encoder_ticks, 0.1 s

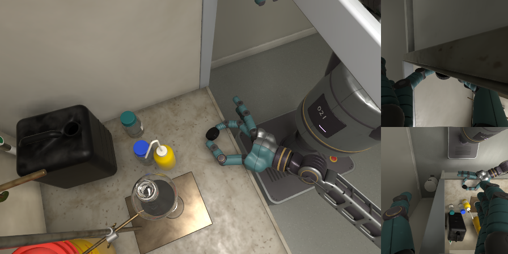R joints 14 -9 16 105 -18 85 -86, 445 -327 1421, 0 0 -100, 0 100 0, 202, tips 0 -119 232, 37 116 235, 0 116 235, -37 116 235. L joints 76 106 57 133 -162 30 -59, 598 -88 925, 60 -72 -34, 77 64 0, 51, tips 0 39 232, 37 -164 206, 0 -40 232, -37 -164 206. Torso joints 172. Camera 796 168 1786, -13 -36 -93, -93 37 -2
2210,1943,2233,3244,1849,3011,1065,202,0,-119,232,37,116,235,0,116,235,-37,116,235,2915,3249,2695,3559,205,2390,1373,51,0,39,232,37,-164,206,0,-40,232,-37,-164,206,172

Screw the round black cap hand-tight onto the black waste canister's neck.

2210,1943,2233,3244,1849,3011,1065,202,0,-119,232,37,116,235,0,116,235,-37,116,235,2914,3251,2695,3558,204,2392,1373,37,0,34,231,37,-164,207,0,-33,230,-37,-164,206,172
